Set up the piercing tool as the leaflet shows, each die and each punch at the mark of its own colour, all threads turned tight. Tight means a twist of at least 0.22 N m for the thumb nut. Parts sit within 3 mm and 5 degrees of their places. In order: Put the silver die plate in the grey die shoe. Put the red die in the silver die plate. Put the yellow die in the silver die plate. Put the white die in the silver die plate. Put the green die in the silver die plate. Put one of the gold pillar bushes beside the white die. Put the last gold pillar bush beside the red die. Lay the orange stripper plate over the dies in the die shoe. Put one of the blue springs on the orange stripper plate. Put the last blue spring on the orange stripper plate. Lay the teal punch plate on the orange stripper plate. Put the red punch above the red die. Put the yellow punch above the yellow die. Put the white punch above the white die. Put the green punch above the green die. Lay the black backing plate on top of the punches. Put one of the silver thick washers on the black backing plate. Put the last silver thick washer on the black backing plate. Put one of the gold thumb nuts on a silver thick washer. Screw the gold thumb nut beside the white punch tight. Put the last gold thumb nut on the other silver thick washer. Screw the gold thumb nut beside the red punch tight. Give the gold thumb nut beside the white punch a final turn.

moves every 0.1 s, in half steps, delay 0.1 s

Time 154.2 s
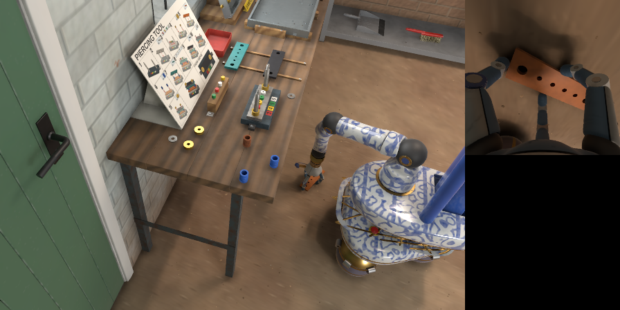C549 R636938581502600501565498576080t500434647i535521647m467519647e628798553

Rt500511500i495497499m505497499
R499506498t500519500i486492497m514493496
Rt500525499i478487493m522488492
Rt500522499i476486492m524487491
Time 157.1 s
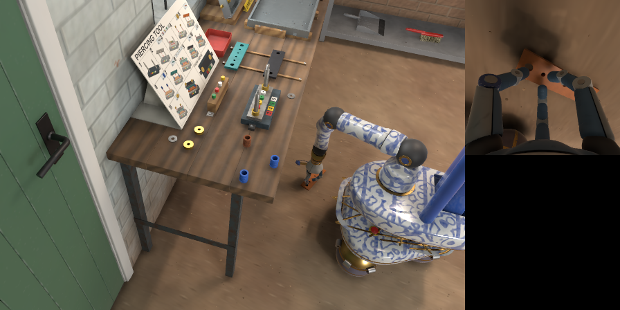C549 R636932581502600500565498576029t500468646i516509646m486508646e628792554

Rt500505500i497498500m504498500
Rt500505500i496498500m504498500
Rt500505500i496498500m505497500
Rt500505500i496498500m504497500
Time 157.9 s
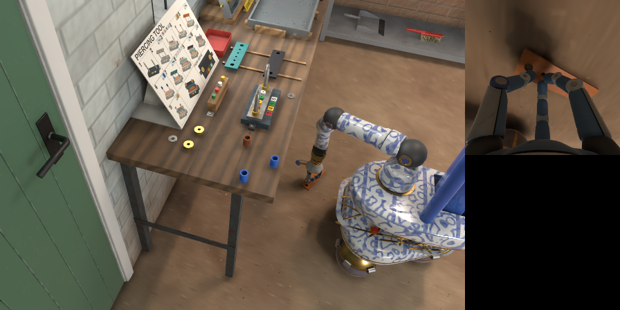C549 R636932581502600500565498576009t500480647i509505647m494503647e628793554

Rt500505500
Rt500505500
Rt500500501i500501500m499502500
Rt500482506i516510505m484511505
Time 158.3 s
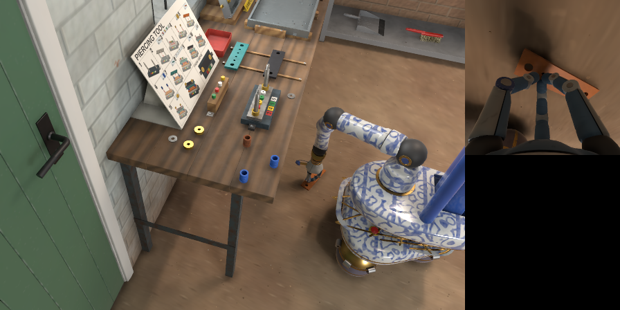C549 R636932581502600500565498576003t500486647i507503648m494502648e628793554

Rt500462507i534520507m462524506
Rt500444501i549529502m447532501
Ri547527496m450529494
Rt500471494
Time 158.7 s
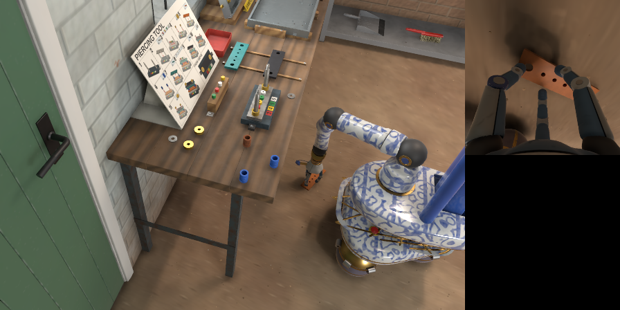C549 R636932581502600500565498576075t500449654i536521655m461522655e628793554

Rt500485495i519511493
Rt500490496
hold
Rt500502499i501501499m500500499
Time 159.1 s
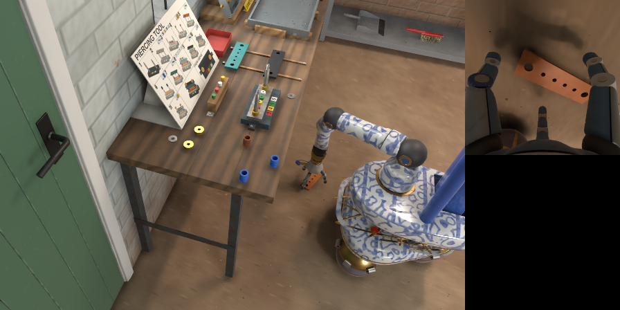C549 R636932581502600500565498576142t500419647i569540648m430540647e628793554

R496498495t500513500i495497500m506497500
R491498489t500514500i490494500m510494500
R490500487500498500500t500511500i490494500m510494500
R490500487t500507500i491495500m509495500
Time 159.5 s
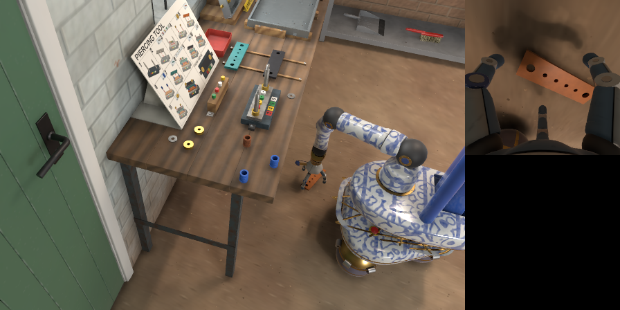C549 R635932580502600500565498576131t500429647i565537647m436537647e627792554

Rt500505500i491495500m509495500
R497498497t500504500i491495500m509495500
Rt500505500i491495500m509495500
R499500498t500506500i491495500m509495500
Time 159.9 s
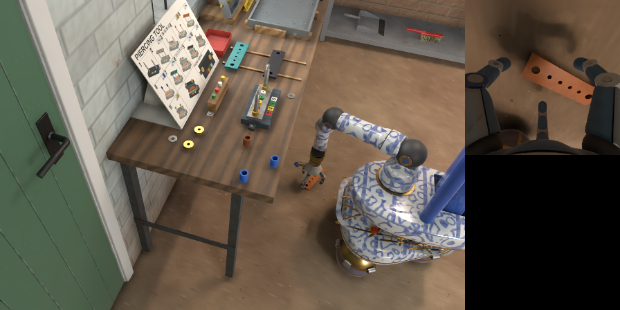C549 R634932578502600501564498576106t500437647i552530647m448530647e627792553

Rt500508500i491495500m509494500
Rt500508500i490495500m509494500
Rt500508500i490494496m510494496
Rt500508500i490494492m510495492
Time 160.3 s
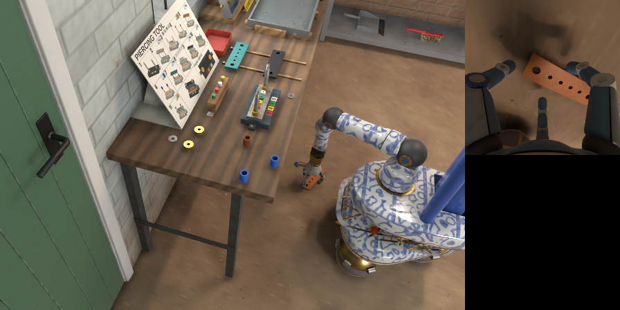C549 R634932578502600500564498576086t500445647i543525647m458524647e627792553

Rt500508500i496497496m504498496
Rt500510495i497498496m503499496
Rt500507496i499499499m501499499
Rt500504500i493496496m508496496
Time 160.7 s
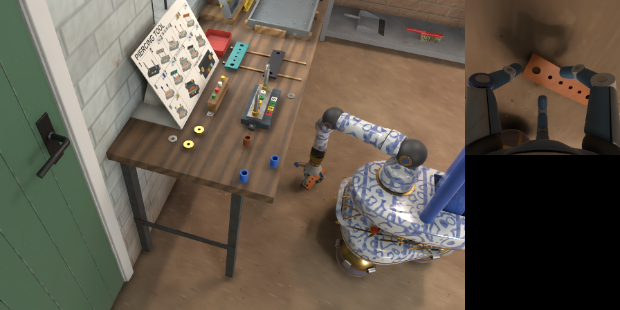C549 R634932578502600500564498577065t500456646i534519641m466520641e627792553

Rt500508501i488493494m513493494
Rt500503495i501501499m499500499
Rt500504497i498499500m501499500
Rt500495499i507504503m492504503
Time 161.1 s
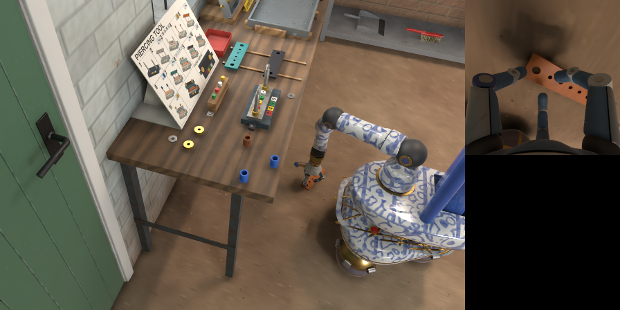C549 R634932578502600500564498577047t500464643i525515636m475515636e627792553

Rt500499499i503502501m497502501
Rt500499497i504503501m496502501
Rm498501500
Rt500500499
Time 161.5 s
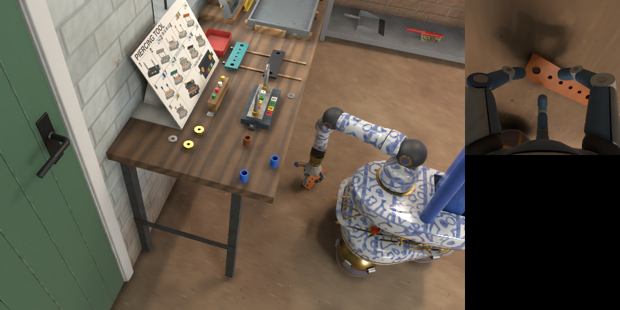C549 R634932578502600500564498577057t500462640i531518639m469518639e627792553

R500502500t500496505i505503506m495503506
R500506500t500494508i506503508m494504508
R499508498t500495506
R499508498
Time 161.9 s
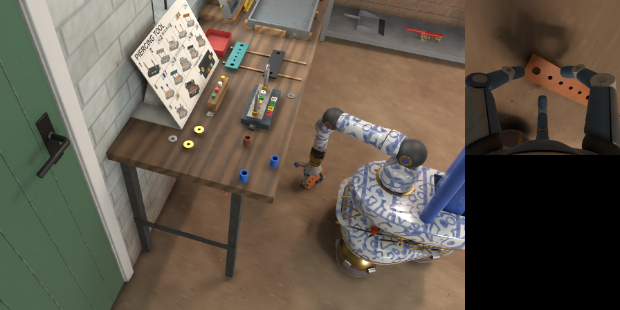C549 R634933578502600500564498577067t500459644i536521644m464521644e627792553

R499508498
hold
R500502500
R498506501
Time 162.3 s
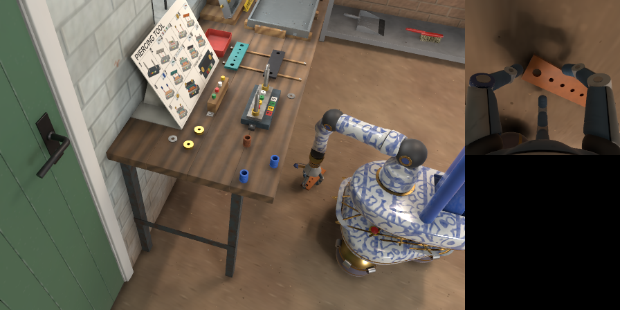C549 R634935578502600500564498577072t500456646i538522647m462522647e627794553

R500510500
R500510500
R500510500
R500508500
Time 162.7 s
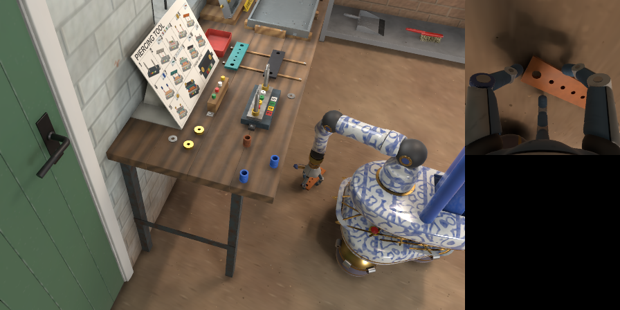C549 R633936578502600500564498577072t500456646i538522647m462522647e627796553

R500508500
R500506500
R500506500
R500500500i501500500
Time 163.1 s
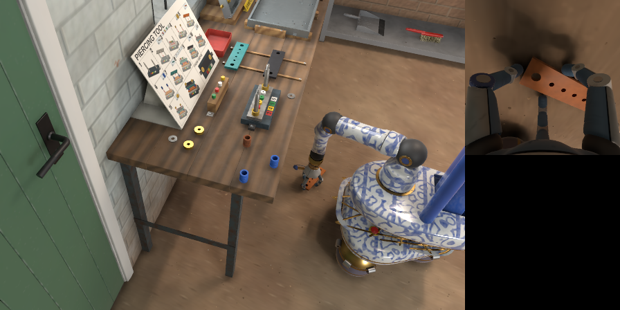C549 R633938578502600501564498577071t500456646i537522647m462522647e627797552

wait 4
Ri501501500
Rt500503497i498499497m502498497
Rt500505499i494497499m506496499
Rt500511498i486492497m514492497
Rt500516495i480488493m520488493
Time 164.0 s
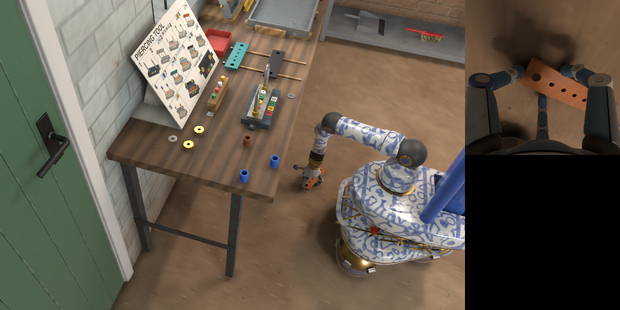C549 R633938578502600501564498577063t500460645i534520645m466520645e627798552

Rt500515495i480489492m519489492
Rt500509497i488495496m511495496
Ri488495496m512496496
Rt500505498i486495495m513495495
Rt500506498i485494495m514495495
Rt500507497i484494494m515494494
Rm516494494
Rm515494494
Rt500507498
R502506499i485494495m514495495
R502508499t500506498i486495495
R500500500
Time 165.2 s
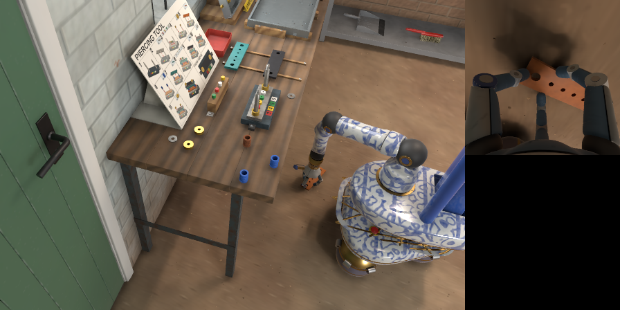C549 R633938578502600501564498577050t500468642i531515643m470514643e627797552

Rm513496495
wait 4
Rt500504499i490496497m510497497
Rt500501500i496499499m503499499
Rt500500501i500500501m500500501
Rt500499502i501501502m499501502
Rt500498503i502501503m498501503
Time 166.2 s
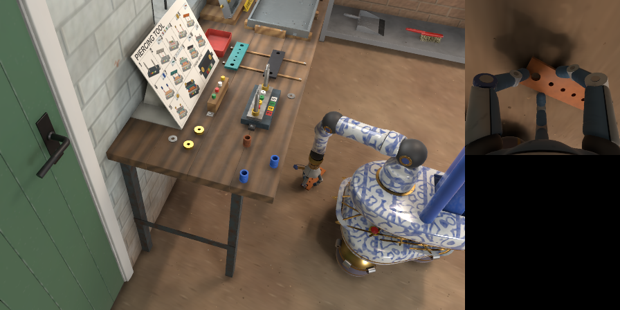C549 R633938578502600500564498577051t500468643i531515644m469514644e627797552

R501502497t500497503i503502502m497502502
Rt500495503i503502502m497502502
Rt500494503i502501501m498501501
Rt500493503i501500500m499500500
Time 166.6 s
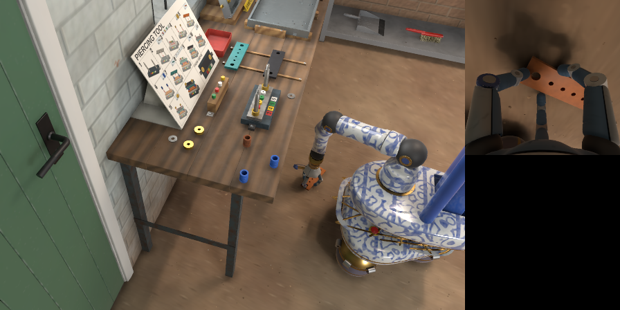C549 R633937578502600500564499577056t500468645i534517647m466516647e627797553

hold
Rt500492503
Rt500491502
hold
Rt500490502
hold
Rt500490502
hold
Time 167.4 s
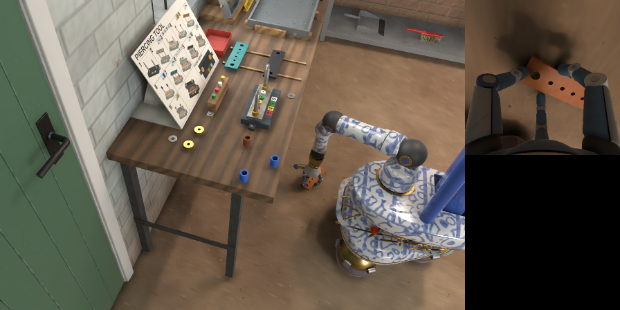C549 R634937578502600500564499576058t500465646i535517646m466516646e628796553

Rt500501500i499500500
Rt500506499
hold
Rt500504499
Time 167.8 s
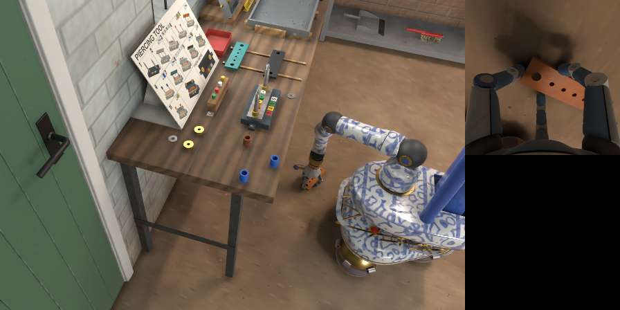C549 R633938578502600500564498577062t500459647i535517646m466516646e627797552

Rt500503499
Rt500504499
Ri498500500
Rt500504499
hold
Rt500504499
Rt500504499
hold
Rt500505499
hold
Ri498499500
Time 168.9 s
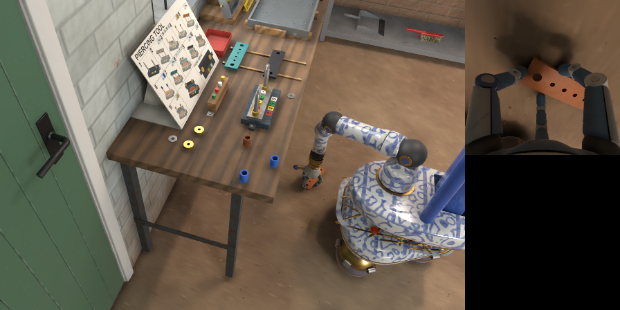C549 R633938578502600500564498577059t500464646i534517647m466516646e627797552

hold
Rt500503500
hold
hold
Ri498499499
Rt500502499
hold
hold
Rt500502500
Ri499499500
Rt500501500
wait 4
Ri499500500
hold
hold
R500498500
R500486500
R500476500
R500472500t500497500i501502500m499502500
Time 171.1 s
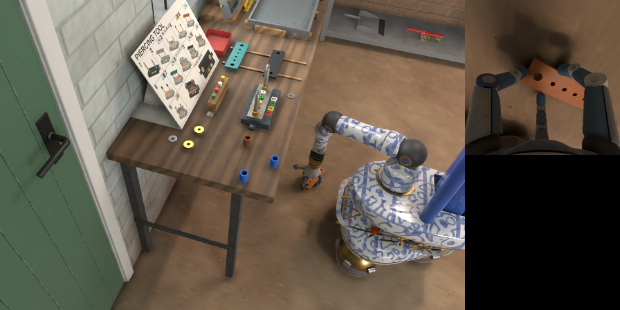C549 R633936578502600501564498577058t500465646i534517646m466516646e627796553

R501472502t500493500i504504500m497504500
R500484500500500500500t500491500i505505500m496505500
R500494500i505504500m496505500
Rt500496500i503503500m497503500
